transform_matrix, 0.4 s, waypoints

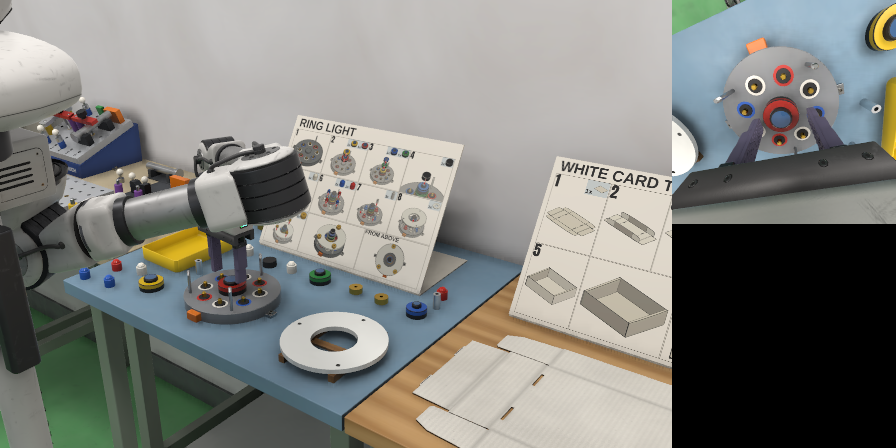R 612 9 64, 0 0 -100, 10 100 0, 62. Base. Camera -219 -927 668, 72 58 -38, 62 -78 -2
matrix: -0.995 0.099 0.000 0.612 0.099 0.995 0.003 0.009 0.000 0.003 -1.000 0.064; gripper: 0.062
base: 0.000 0.000 0.000

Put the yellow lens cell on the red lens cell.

matrix: -0.995 0.098 -0.001 0.585 0.098 0.995 0.003 0.082 0.001 0.003 -1.000 0.093; gripper: 0.067
